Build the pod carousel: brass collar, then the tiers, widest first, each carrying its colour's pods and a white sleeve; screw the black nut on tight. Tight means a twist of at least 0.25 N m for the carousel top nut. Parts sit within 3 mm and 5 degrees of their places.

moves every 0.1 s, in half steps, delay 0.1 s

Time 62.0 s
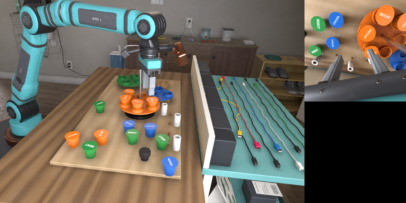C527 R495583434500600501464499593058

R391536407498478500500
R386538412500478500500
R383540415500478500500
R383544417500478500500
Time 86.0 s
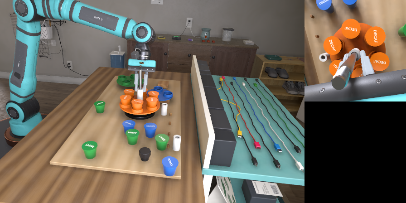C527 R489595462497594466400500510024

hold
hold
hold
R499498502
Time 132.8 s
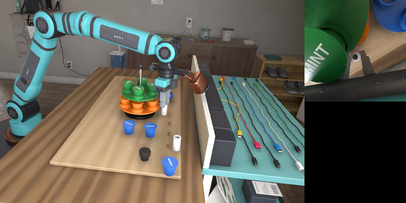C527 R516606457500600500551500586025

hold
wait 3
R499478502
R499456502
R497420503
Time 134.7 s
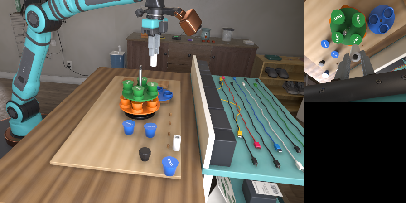C527 R498550460500600500551500586024

R445512511
R471520507
hold
hold
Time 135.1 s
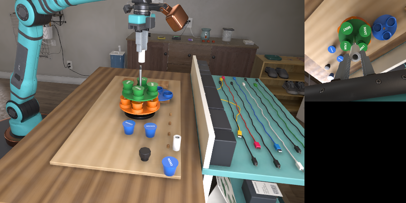C527 R490551461500600500551500586024

hold
hold
hold
R499502502
R499508502
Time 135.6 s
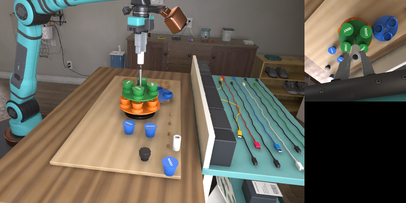C527 R489551461500600500551500586024

R499512502
R498516500
R498520500
R498526500
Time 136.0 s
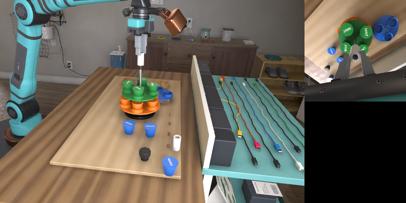C527 R489553461500600500551500586024

R497536503
R499546502
R499564502
R499584502
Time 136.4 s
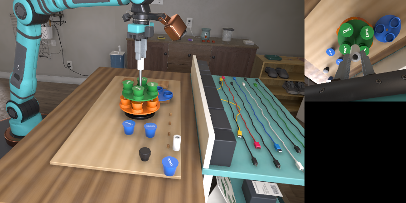C527 R489559461500600500551500586024

R499602502
R497608503
R497594503
R497572503
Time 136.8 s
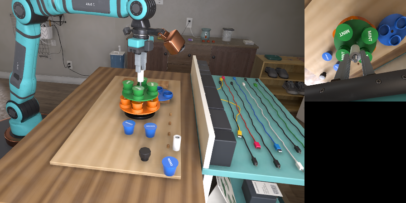C527 R489574461500600500551500586024

R499544502
R499526502500500498510
R499512502500500498509
hold
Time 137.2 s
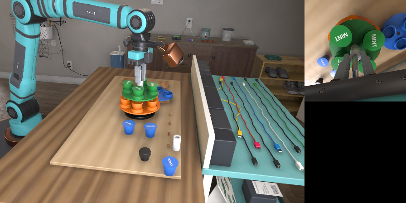C527 R489582461500600500551500586034

hold
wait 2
R497480503
R494462508500498500500
R485448522500488500500
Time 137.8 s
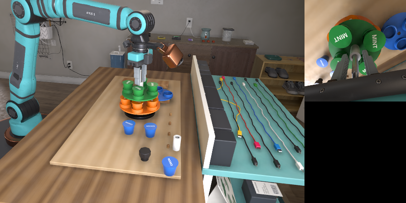C527 R489582461501600500551500586033

R474444539500476500500
R468452549500464500500
R467462551500454500500
R468474549500450500500
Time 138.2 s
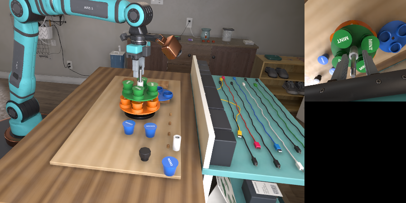C527 R486574466501600500541500591033

R470480548500448500523
R475486551500448500500
R482492554500448500500
R493500555500448500500
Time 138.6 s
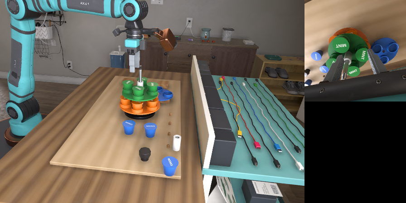C527 R482572473500600500515500599056

R500506553500446500500
R510514551500446500500
R516516550500446500500
R521520546500448500500
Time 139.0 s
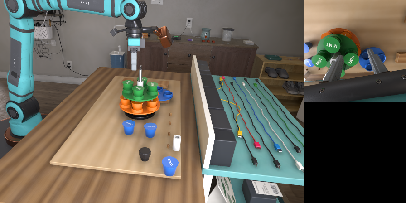C527 R482573481500600500487500599056

R525522543500448500500
R530524540500448500500
R532526538500448500500
R533526535502448500500
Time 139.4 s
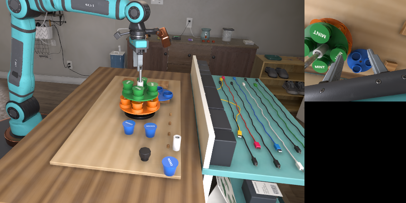C527 R486577487500600500460500592056

R533526533502448500500
R535526533502446500500
R534526531500446500500
R536528530500446500500
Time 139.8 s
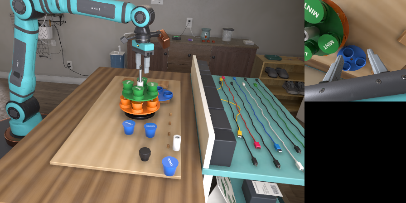C527 R491581492500600500437500577056

R536528530500448500500
R536528529500448500500
R536528529500448500500
R535530527500448500500
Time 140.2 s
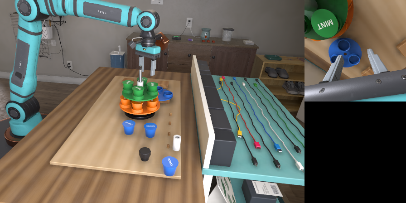C527 R497586496500600500418500557056

R536530529500448500500
R536530529500446500500
R536532529500448500500
R538540530500450500500
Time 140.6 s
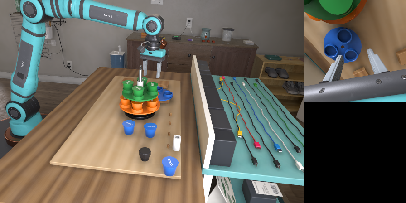C527 R502590500500600500405500533056

R540546531500456500500
R536548530500468500500
R528546524
R516532515
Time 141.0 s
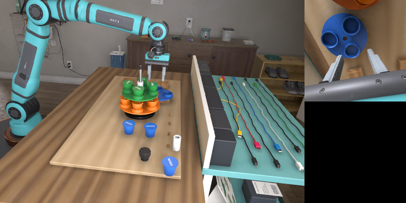C527 R508597505499600500401499511056

hold
hold
hold
hold
